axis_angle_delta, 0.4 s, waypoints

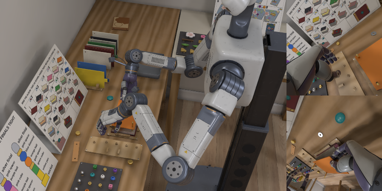R 484 -9 76, -10 98 -17, 12 -15 -98, 0, tips 15 42 123, 20 56 125, 5 55 124, -13 54 122, -28 54 110. L 498 201 95, 0 0 -100, -100 0 0, 31, tips 15 -24 125, 21 -70 126, 4 -70 126, -12 -70 122, -28 -72 110. Base. Camera 230 1342 1325, 9 -75 -66, -98 -17 6

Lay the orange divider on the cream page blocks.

right position: 0.0 -0.1 -1.9; rotation: -0.83 0.55 0.05 10.3; gripper: 0.2; thumb: 0.0 -0.1 0.0; index: 0.0 0.2 0.0; middle: 0.0 0.2 0.0; ring: 0.0 0.2 0.0; little: 0.0 0.1 0.0
left position: 0.0 0.0 0.0; gripper: 3.1; thumb: 0.0 0.0 0.0; index: 0.0 0.1 0.0; middle: 0.0 0.0 0.0; ring: 0.0 0.0 0.0; little: 0.0 0.0 0.0
base: 0.0 0.0 0.0
